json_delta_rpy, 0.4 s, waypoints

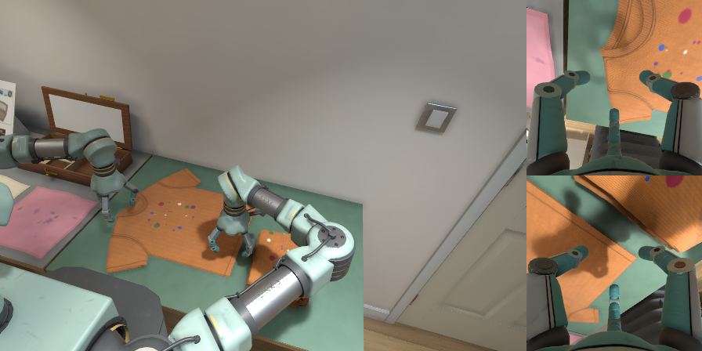R 473 -201 82, 0 0 -100, -99 -11 0, 80, tips 0 -50 147, 41 24 147, -41 24 147. L 490 196 83, -1 0 -100, 74 -67 0, 79, tips 0 49 147, 41 -24 147, -41 -23 147. Base. Camera -70 -363 819, 76 13 -63, 25 -96 10

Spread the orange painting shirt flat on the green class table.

{"right": {"position": {"x": 8.7, "y": 7.5, "z": -31.4}, "rotation": {"roll": -0.2, "pitch": -0.4, "yaw": 15.7}, "grip": 0.47, "thumb": {"thumb_x": 0.0, "thumb_y": 8.2, "thumb_z": 0.0}, "index": {"index_x": -5.1, "index_y": -3.1, "index_z": 0.0}, "middle": {"middle_x": 5.1, "middle_y": -3.1, "middle_z": 0.0}}, "left": {"position": {"x": -2.2, "y": -0.3, "z": -33.2}, "rotation": {"roll": 0.1, "pitch": -0.3, "yaw": 7.9}, "grip": 0.41, "thumb": {"thumb_x": 0.0, "thumb_y": -11.5, "thumb_z": -1.5}, "index": {"index_x": -13.2, "index_y": 7.6, "index_z": -2.5}, "middle": {"middle_x": 13.2, "middle_y": 7.2, "middle_z": -2.5}}, "base": {"forward": 0.1, "left": -0.1, "turn_left": 0.0}}
